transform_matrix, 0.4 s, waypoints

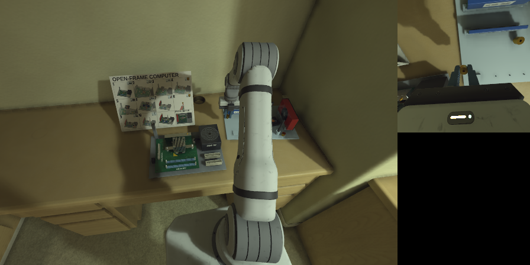R 658 -153 77, 0 -1 -100, -17 -99 1, 18. Camera -1 136 778, 63 -12 -77, -19 -98 0
matrix: 0.986 -0.166 -0.002 0.658 -0.166 -0.986 -0.009 -0.153 0.000 0.009 -1.000 0.077; gripper: 0.018

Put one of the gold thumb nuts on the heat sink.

matrix: 0.921 0.389 -0.012 0.638 0.389 -0.921 -0.003 -0.099 -0.012 -0.002 -1.000 0.111; gripper: 0.000
